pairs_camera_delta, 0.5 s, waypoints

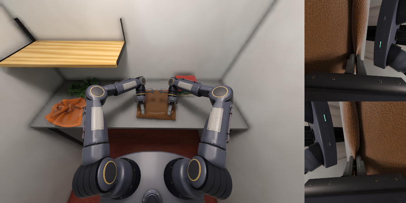R 120 84 736, -17 98 6, 3 -5 100, 7. L -67 79 740, 11 99 5, -3 5 -100, 4. Base. Head 0 52. Camera 1468, 0 -61 -79

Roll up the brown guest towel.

R: position x=+0 y=+6 z=-1 rotation rx=-1.2 ry=+0.1 rz=-0.1 grip=-2 | L: position x=+0 y=+6 z=-1 rotation rx=-0.6 ry=+0.0 rz=+0.1 grip=-4 | base forward=+0 left=+0 turn_left=+0.0 | head pan=+0.2 tilt=-0.1
